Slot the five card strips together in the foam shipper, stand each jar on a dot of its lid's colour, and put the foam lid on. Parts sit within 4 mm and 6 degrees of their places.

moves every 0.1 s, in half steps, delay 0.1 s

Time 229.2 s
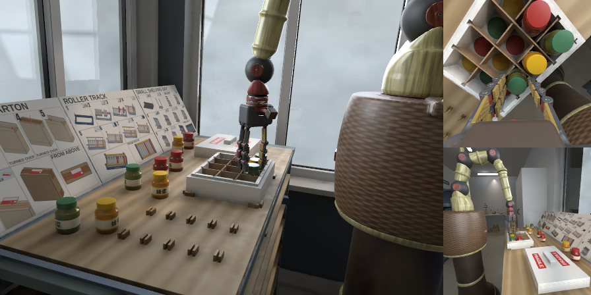C514 R528567485500600500589500546052e558398477

R476448519
R446460536500500500508
R418476554
R398488566
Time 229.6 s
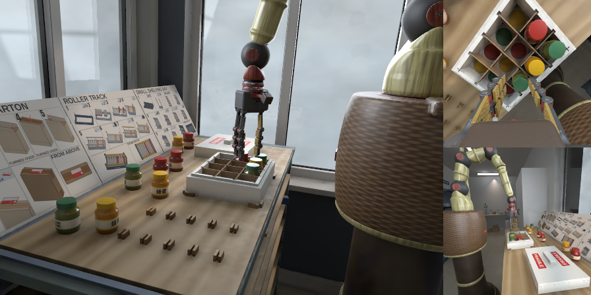C514 R523557488500600500589500546052e562391477

R391496571
R391496571
R394496569
R394496569
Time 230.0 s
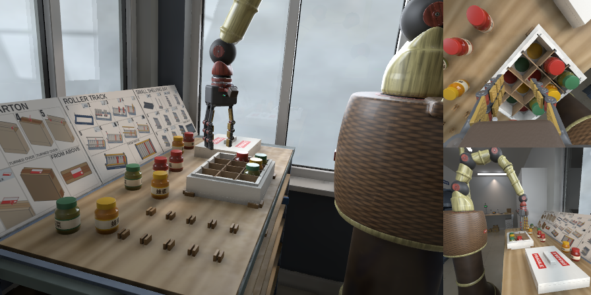C514 R499556503501600499589499546060e553399484

R395496571
R398502568
R406510563
R426520548
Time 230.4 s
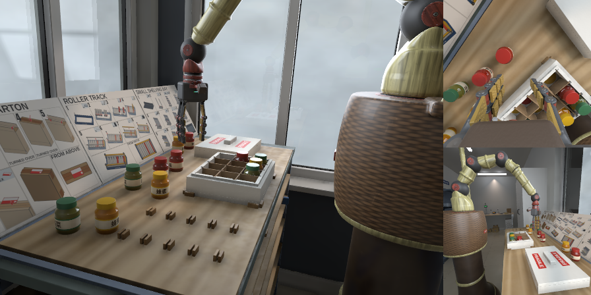C514 R477556518501600499589499546060e543410491

R455524528
R484522512
hold
R502498500
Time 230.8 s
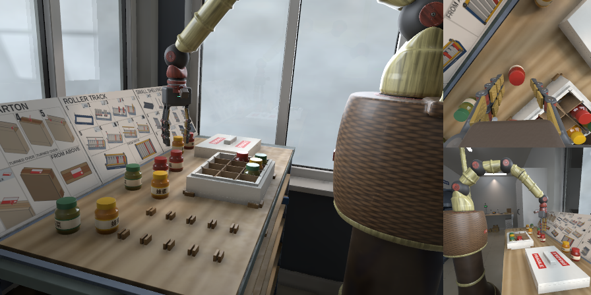C514 R465561525501600499589499546060e538421495

hold
hold
hold
R504518501
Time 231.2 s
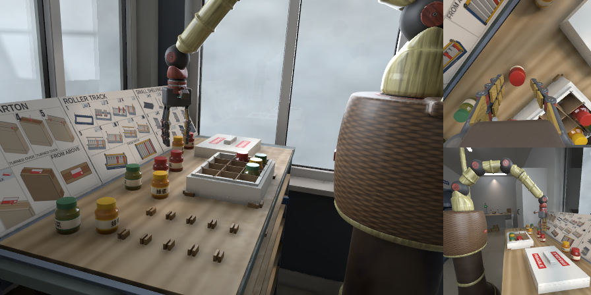C514 R465561525500600500589500546060e537421495

R504536499500500500492
R506542499
R500528500500500502472
R504516499
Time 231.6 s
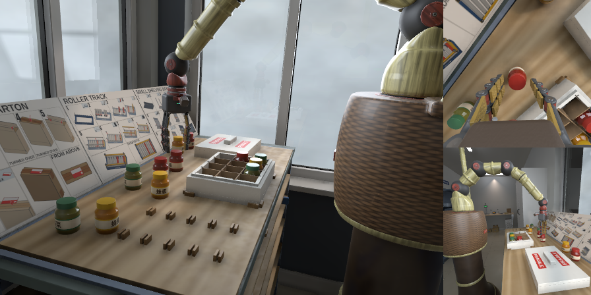C514 R465567525501600500589500546060e536426496

hold
R504496501
hold
hold
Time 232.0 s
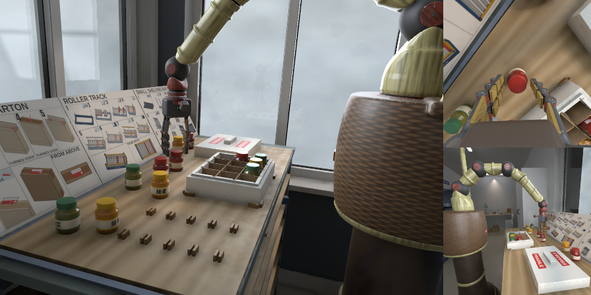C514 R465570525500600500589500546059e535428496

hold
hold
hold
hold
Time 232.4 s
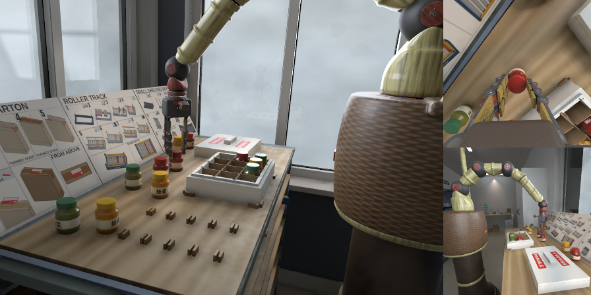C514 R465571525500600500589500546040e535428496

hold
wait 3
R502472500
R502442500
R500408502
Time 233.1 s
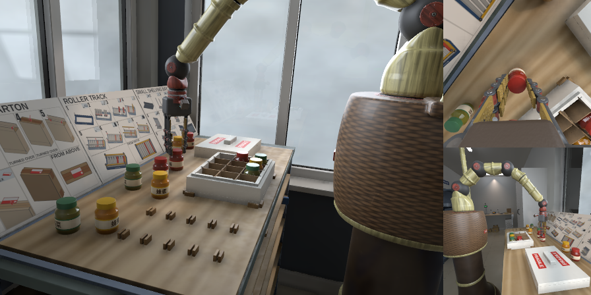C514 R465568525500600500589500546040e536427496

R506396499
R520402495
R537420489
R564448477
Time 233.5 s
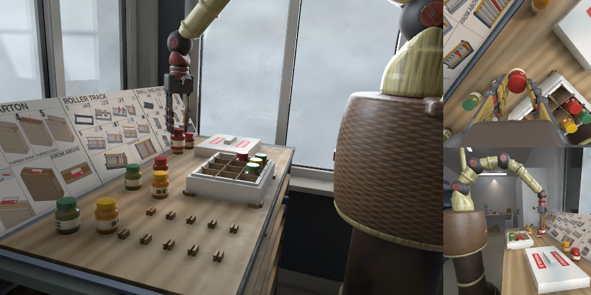C514 R467548524499600500589501546040e541412494

R584470468
R602488462
R604492462
R604494462
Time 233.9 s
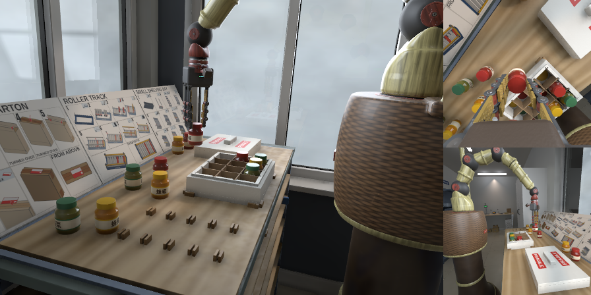C514 R482543518499600500589501546040e551399490

R602496462
R603498460
R602500462
R588512468
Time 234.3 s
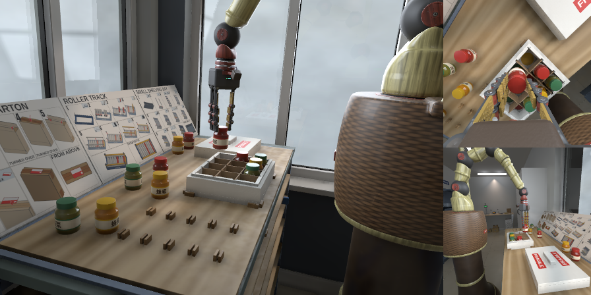C514 R506544508499600500589501546040e562389485

R569524474
R540536484
R516534496
R506520501
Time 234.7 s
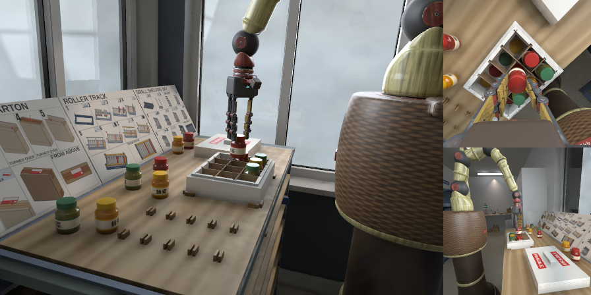C514 R518550504500600500589500546040e565388484

R504504501
hold
hold
hold
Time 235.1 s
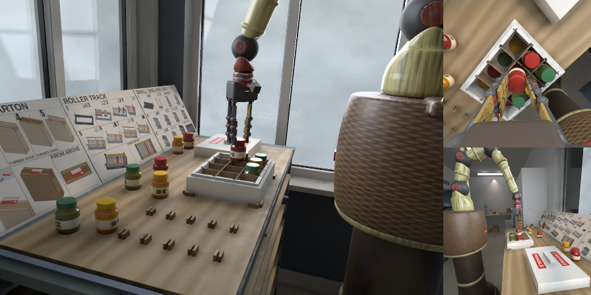C514 R519552504500600500589500546040e564390485

hold
R502510502
R502524502
R504536501
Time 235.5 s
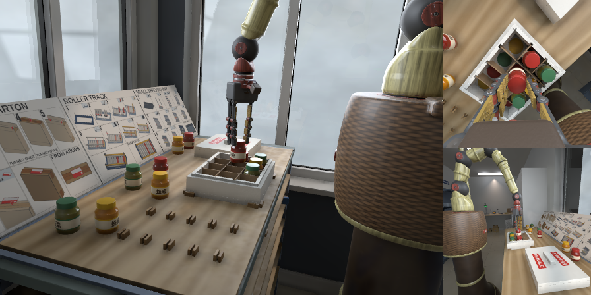C514 R519554504500600500589500546040e564391485

R502538502
R504542499
R504542499
R504532499
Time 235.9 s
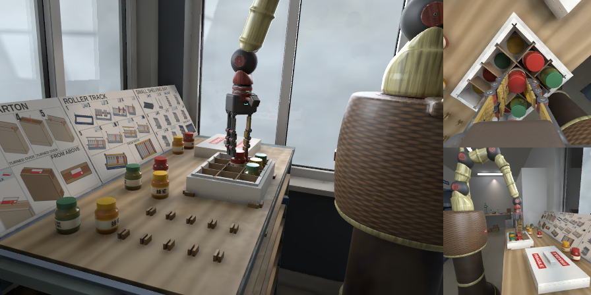C514 R519563504500600500589500546040e559397487

R504520499
hold
R502500502
hold
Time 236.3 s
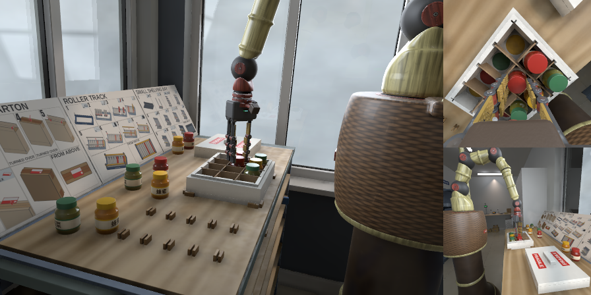C514 R519567504500600500589500546040e556401488

hold
R502496502
hold
hold
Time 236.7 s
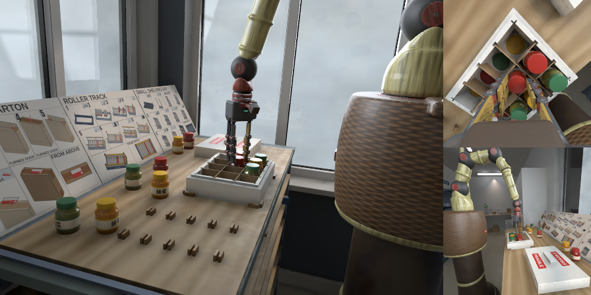C514 R519567504500600500589500546040e556401488

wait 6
R502498500500500500512
hold
hold
hold
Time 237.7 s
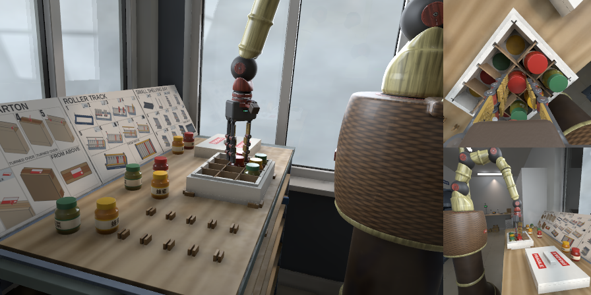C514 R519567504500600500589500546040e556401488

hold
R504496501
hold
hold
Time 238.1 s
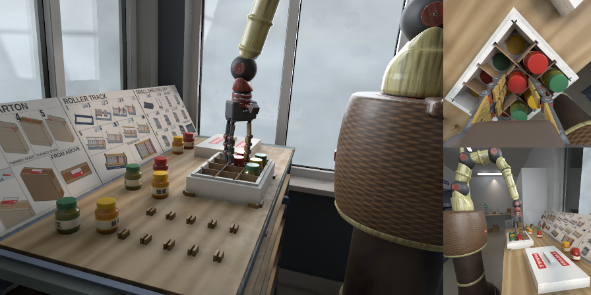C514 R519567504500600500589500546052e556401488

R502486502
R502466502
R493452495
R480450485
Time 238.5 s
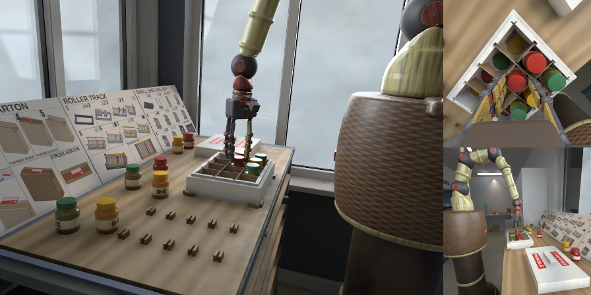C514 R519564504500600500589500546052e558399488

R457460469500500498508
R427472453
R409486442
R400494435
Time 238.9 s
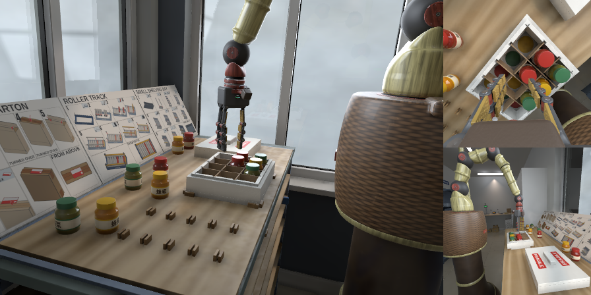C514 R510556498500600500589500546052e557395481

R398496433
R398496431
R400496433
R402498433
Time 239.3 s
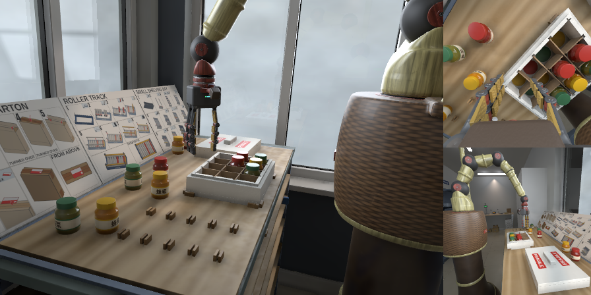C514 R490556485501600501589499546060e547401472

R405504436
R414512443
R434518457
R462524473
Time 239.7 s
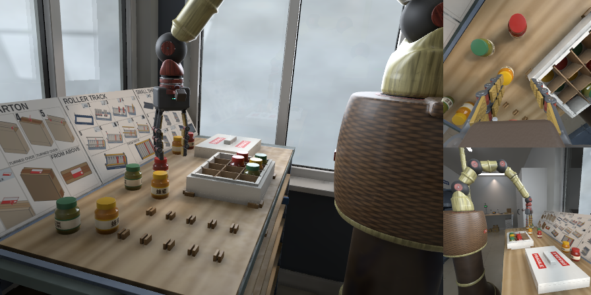C514 R469557471501600500589499546060e537411464

R485520490
hold
R502498502
hold
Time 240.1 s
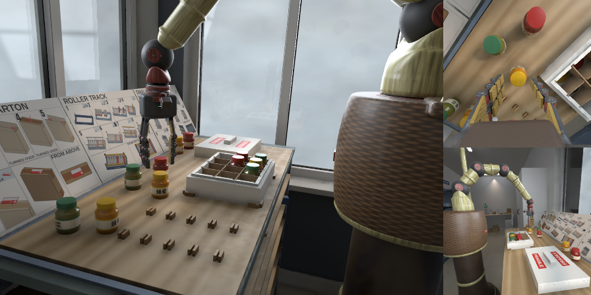C514 R460562466501600500589499546060e534416462

hold
hold
R506516501500500502500
R510534501500500502492
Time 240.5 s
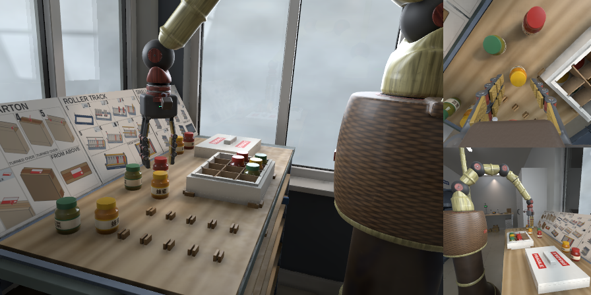C514 R460562466500600500589500546060e534416462

R512542500
R502530500500500502472
R502516500
hold
